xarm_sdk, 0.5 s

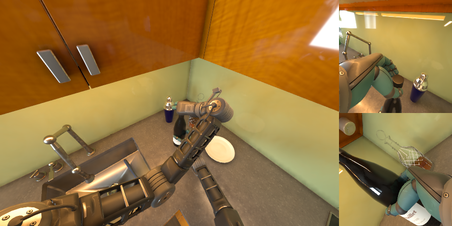R 618 273 123, -3 100 0, 100 3 0, 79, tips 15 4 124, 21 104 125, 4 93 126, -13 95 122. L 615 264 348, 51 44 -74, 55 -83 -12, 42, tips 15 -19 124, 24 -75 125, 6 -75 125, -10 -43 57. Base. Camera 225 50 741, 57 44 -70, 61 -79 0
right.set_servo_cartesian([617.9, 272.9, 122.6, 105.3, -89.7, 166.4])
right.set_gripper_position(702)
right.move_thumb(15.0, 4.2, 124.2)
right.move_index(20.5, 103.5, 124.9)
right.move_middle(3.8, 93.3, 125.6)
right.move_ring(-12.5, 95.2, 121.6)
left.set_servo_cartesian([615.2, 264.2, 347.8, -171.0, -41.5, 27.4])
left.set_gripper_position(368)
left.move_thumb(14.6, -18.7, 124.2)
left.move_index(23.7, -75.4, 125.3)
left.move_middle(6.2, -75.1, 125.3)
left.move_ring(-10.3, -42.6, 57.0)
base.move(0.0, 0.0, 0.0)

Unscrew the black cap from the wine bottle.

right.set_servo_cartesian([618.2, 273.6, 122.7, 157.6, -89.8, 114.1])
right.set_gripper_position(567)
right.move_thumb(18.8, 50.7, 114.2)
right.move_index(19.8, 85.7, 128.2)
right.move_middle(4.0, 80.1, 124.2)
right.move_ring(-12.2, 90.3, 121.8)
left.set_servo_cartesian([614.5, 268.1, 346.3, -170.4, -41.2, -10.5])
left.set_gripper_position(423)
left.move_thumb(14.7, -15.5, 124.2)
left.move_index(23.6, -78.4, 125.3)
left.move_middle(6.1, -78.4, 125.2)
left.move_ring(-10.3, -40.8, 65.6)
base.move(-0.2, 0.1, 0.0)
